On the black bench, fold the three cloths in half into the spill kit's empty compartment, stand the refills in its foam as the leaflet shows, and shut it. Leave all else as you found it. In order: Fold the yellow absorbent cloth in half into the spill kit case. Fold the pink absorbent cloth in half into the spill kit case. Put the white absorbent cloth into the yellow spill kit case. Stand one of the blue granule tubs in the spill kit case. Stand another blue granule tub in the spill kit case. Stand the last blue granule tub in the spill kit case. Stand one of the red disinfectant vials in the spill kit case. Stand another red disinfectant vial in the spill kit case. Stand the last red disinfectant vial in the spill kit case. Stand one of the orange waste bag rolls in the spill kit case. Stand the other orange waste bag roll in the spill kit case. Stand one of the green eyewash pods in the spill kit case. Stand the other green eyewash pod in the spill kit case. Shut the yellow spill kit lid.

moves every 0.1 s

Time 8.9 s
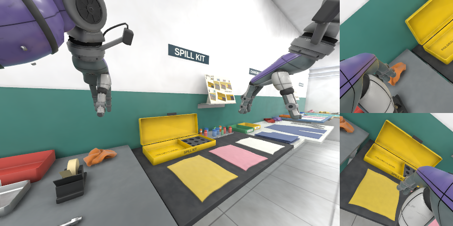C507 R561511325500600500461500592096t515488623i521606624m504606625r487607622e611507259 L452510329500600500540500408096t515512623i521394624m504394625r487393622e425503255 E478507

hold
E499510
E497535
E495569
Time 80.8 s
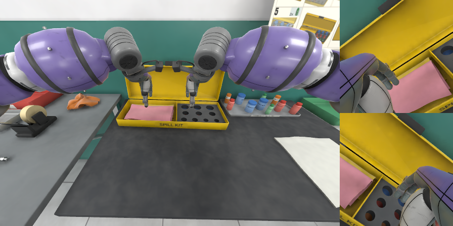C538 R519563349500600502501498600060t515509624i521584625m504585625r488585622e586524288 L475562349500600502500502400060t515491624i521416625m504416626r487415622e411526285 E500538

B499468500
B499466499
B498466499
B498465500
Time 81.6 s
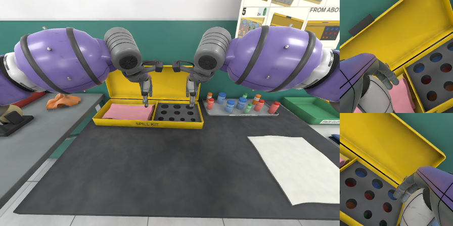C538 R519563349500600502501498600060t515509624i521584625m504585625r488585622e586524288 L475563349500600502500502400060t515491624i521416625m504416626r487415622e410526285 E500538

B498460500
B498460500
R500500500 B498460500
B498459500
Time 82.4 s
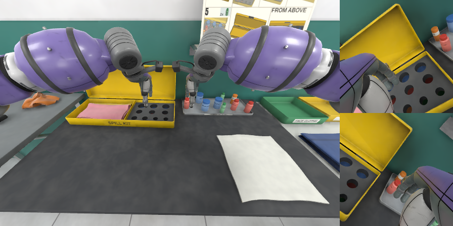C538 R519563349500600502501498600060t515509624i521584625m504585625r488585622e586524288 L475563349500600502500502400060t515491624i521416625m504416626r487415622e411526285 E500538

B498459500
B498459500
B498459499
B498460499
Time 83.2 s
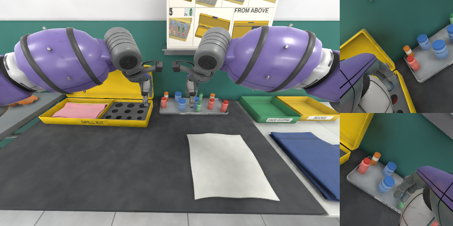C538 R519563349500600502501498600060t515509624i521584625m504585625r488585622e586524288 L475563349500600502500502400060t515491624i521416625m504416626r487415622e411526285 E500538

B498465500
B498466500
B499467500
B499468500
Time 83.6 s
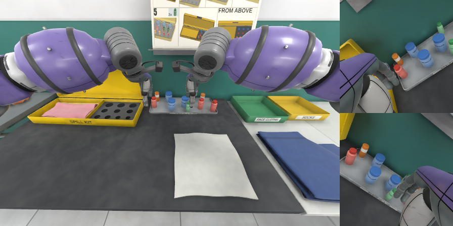C538 R519563349500600502501498600060t515509624i521584625m504585625r488585622e586524288 L475563349500600502500502400060t515491624i521416625m504416626r487415622e411526285 E500538

B498469500
B498471500
B499473500
B499475500
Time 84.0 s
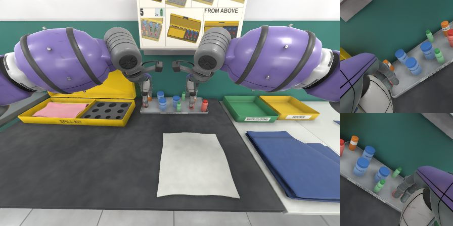C538 R519563349500600502501498600060t515509624i521584625m504585625r488585622e585524288 L475563349500600502500502400060t515491624i521416625m504416626r487415622e410526285 E500538

B499476500
B499477500
B499479500
B499480500
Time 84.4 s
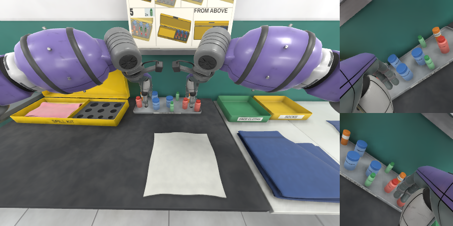C538 R519563349500600502501498600060t515509624i521584625m504585625r488585622e585524288 L475563349500600502500502400060t515491624i521416625m504416626r487415622e410526285 E500538

B499482500
B499485500
B499487500
B499489500
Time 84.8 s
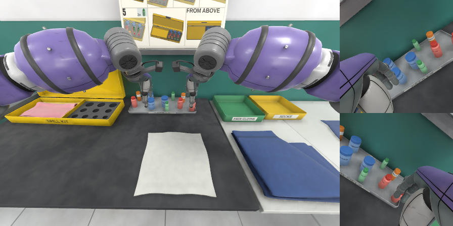C538 R519563349500600502501498600060t515509624i521584625m504585625r488585622e586524288 L475563349500600502500502400060t515491624i521416625m504416626r487415622e410526285 E500538

B500491500
B500493499
B500495500
B500497500
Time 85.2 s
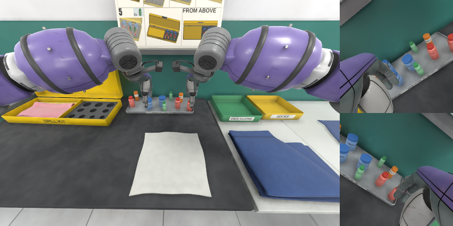C538 R519563349500600502501498600060t515509624i521584625m504585625r488585622e586524288 L475563349500600502500502400060t515491624i521416625m504416626r487415622e410526285 E500538

hold
hold
R501511485 L501511485
R502522469 L502522469
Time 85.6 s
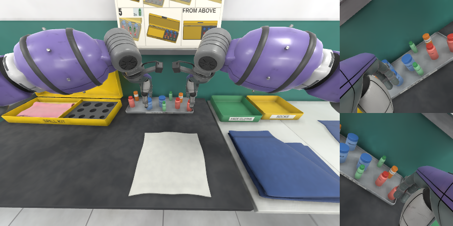C538 R519563349500600502501498600060t515509624i521584625m504585625r488585622e587524287 L475563349500600502500502400060t515491624i521416625m504416626r487415622e410526284 E500538

R503527461 L503527461
R503526462 L503526462
R503527463 L502527463
R503526464 L502527464
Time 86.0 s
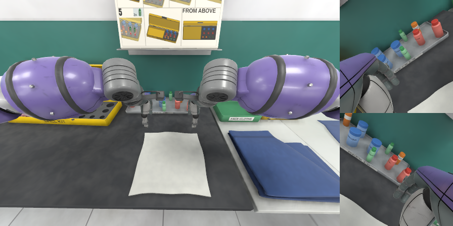C538 R521576331500600502501498600060t515509624i521584625m504585625r488585622e594530283 L477576331500600502500502400060t515491624i521416625m504416626r487415622e404532281 E500538

R502526463 L503526463
R502527464 L503526464
R502527469 L502528469
R501528475 L501529475499501500500
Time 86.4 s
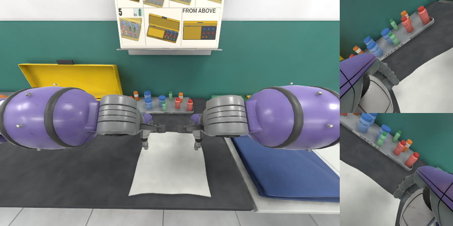C538 R522587316500600502501498600060t515509624i521584625m504585625r488585622e597536281 L478587316500600502500502400060t515491624i521416625m504416626r487415622e402538280 E500538

R500529479 L500529479
R500529481e498512500 L500528481
R500523488e498510500 L500522488
R500516496 L500516495
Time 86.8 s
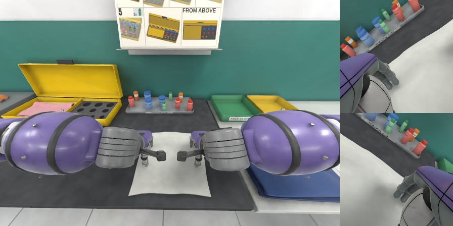C538 R522598308500600502501498600060t515509624i521584625m504585625r488585622e597541280 L478598308500600501499501400060t515491624i521416625m504416626r487415622e402545278 E500538

R500511499 L500511499
R499506500 L500506501
L500503500
R500501500
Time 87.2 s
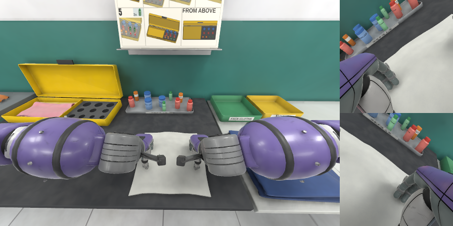C538 R522602308500600502500498600060t514509624i521584625m504585625r488585622e597543281 L478601308500600501499501400060t515491624i521416625m504416625r487415622e402546278 E500538

Rt501500500 L500501500
Rm501499500
hold
Lt500499500
R500501501t501502500i500498500m500498500r500498500 Lt500497500i500502500m500502500r500502500
Rt501508500i500496500r500494500 L500502500t500492500i500504500r500506500
R500501500t501515499i500492500m500496500 Lt501485499i500508500m500504499
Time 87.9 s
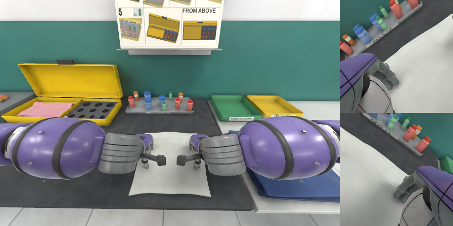C538 R522602308500600502500498600058t515511624i521583625m504584625r488582622e597543280 L478602308500600502499502400059t515490624i521417625m504416625r487418622e402546278 E500538

Rt501518498i499490499m500495499r500496500 Lt501479497i500510499m500506499r500504500
Rm500494499r500496500 Lt501480497i500510499m500507499r500503500
Rt500506500i500495500m500494500r500494500 Lt501488498i500508499m500507500r500506500
Rt500500501r500493500 Lt500497500m500506500r500507500
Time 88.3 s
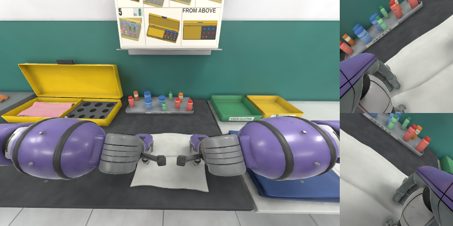C538 R522602308500600502500498600035t516527623i521574625m504578624r488576622e597543280 L478602308500600502499502400031t516470622i521427625m504422624r487424622e402547278 E500538

Lt500502501i500503500m500505500r500506500
Rt499496500i501500500m500499500r499500500 Lt499505501i500500501m500502500r500501500
Rt499492501i500503500m500501500r500505500 Lt499510502i500496501m500499501r500496500
Rt499490501i500505500m500502500r500507500 Lt499513502i500494501m500497501r500493500
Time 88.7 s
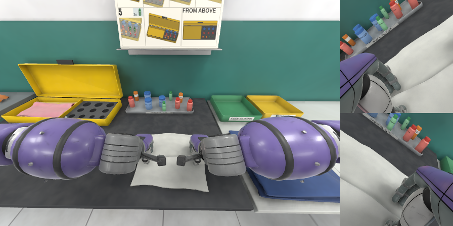C538 R522602308500600502501498600037t515524624i521574625m504577625r487574622e597543280 L478602308500600502499502400032t515474623i521428625m504424625r487427622e402547278 E500538

Rt500491501 Lt500512501i500493500r500494500
Rt500492500i500504500 L500501500t500511501i500494500m500497500
Rt500492500r500501500 Lt500510500i500495500m500497500e501497501
Rm499502501 Lm500496500
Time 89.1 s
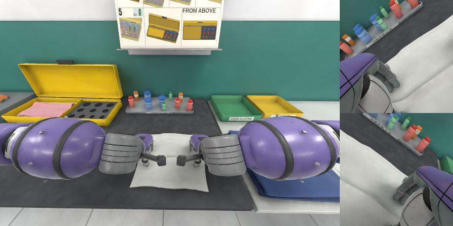C538 R522602308500600501500499600047t515517624i521578625m504577625r487578622e597543280 L478602308500600502499502400046t515483624i521421625m504423625r487421622e402546278 E500538

Rt500494501 Lt500507500
hold
Rt500503500i500499500m500499500r500496500 Lt500498500i500501500m500500501r500504500
Rt501512499i500494500m500497500r500495500 Lt501488499i500506499m500503500r500505500
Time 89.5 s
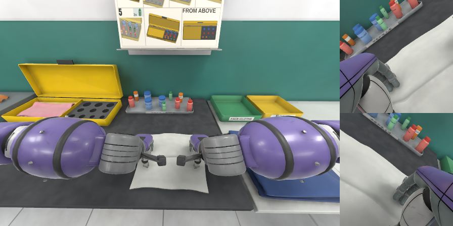C538 R522602308500600501500499600049t515515625i521578625m504578625r487576622e597543280 L478602308500600501499501400049t515485624i521421625m504421625r487423622e402546279 E500538

Rt501519497i500490499m500495499 Lt501481497i500510498m500505499
Rt501521496i500489499m500493499r500497500 Lt501479497i500511499m500506499r500502500
Rt501516497i500491499m500492499r500495500 Lt501484497i500509499m500507499r500504500
Rt500505499r500494500 Lt500493499m500506500r500505500
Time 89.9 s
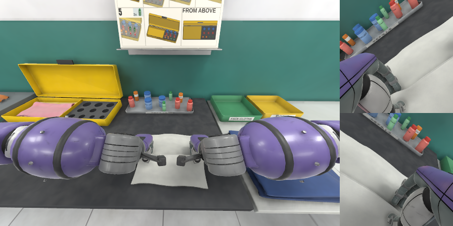C538 R522602308500600502500498600020t516535621i521568624m504572624r487572622e597543280 L478602308500600501499501400022t516465621i521431624m504426624r487427622e402546278 E500538

Rt500499501i500498500 Lt500499500m500505500r500506500
Rt499493502i500502501m500500501r500501500 Lt499503501i500501500m500504500r500505500
Rt499488503i500506501m500502501r500504500 Lt499505502i500499501r500504500
Rt499487502i500506501m500503501r500504500 Lt499505502
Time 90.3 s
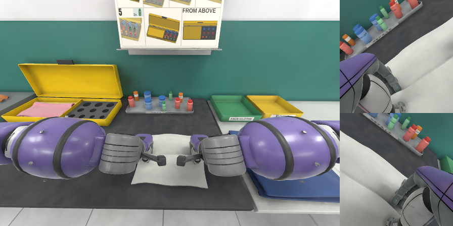C538 R522602308500600502500498600023t515530623i521567625m504570625r487570622e597543280 L478602308500600502499502400020t516466622i521434624m504429625r487434622e402546278 E500538

Rt500489502i500506501 Lt500505501m500503500r500502500
Rt500491501i500505501m500503501r500501500 Lt500503501
Rt500493500 Lt500503501i500498501
Rt500494500i500503500m500503500 Lt500503501r500501500
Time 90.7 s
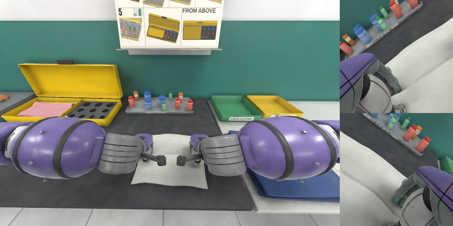C538 R522602308500600502500498600036t515522624i521572626m504572625r487573622e597543280 L478602308500600502499502400023t515470623i521434625m504429625r487436622e402546278 E500538

Rt500497500i500501500m501500500r500498500 Lr500500499
Rt500505500i500497500m500498500r500495500 Lt500504501i500498501m500502500r500497500
Rt501513498i500492499m500496499r500494500 Lt500506501i500496501m500501500r500494500
Rt501520495i500489497m500494498 Lt500506501i500496500r500494500
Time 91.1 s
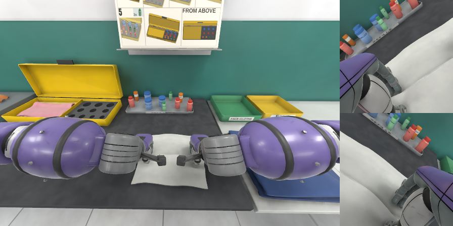C538 R522602308500600502500498600026t515527623i521567625m504570625r487567622e597543280 L478602308500600502499502400026t515472624i521433625m504429626r487432622e402546279 E500538

Rt501518496i500490498m500494499r500497500 Lt500506501
Rt500506499i500496500r500497500 Lt500506500i501496500
Rt500498501r500497500 Lt499504500i501499500m500503499r500501500
Rt500496502i500501501m500497500r500496500
